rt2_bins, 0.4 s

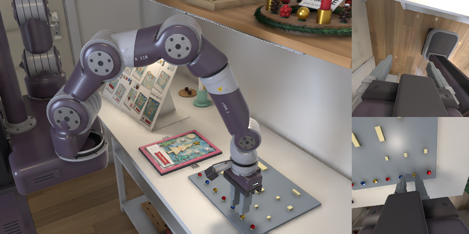R 394 -414 829, 0 1 -100, 0 -100 -1, 26. L 110 447 902, 0 -1 -100, 0 -100 1, 94. Base. Camera -91 -960 1495, 42 77 -48, 87 -49 -3

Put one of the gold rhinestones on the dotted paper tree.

0 130 117 128 128 128 128 184 128 128 128 128 128 128 0 128 128 128
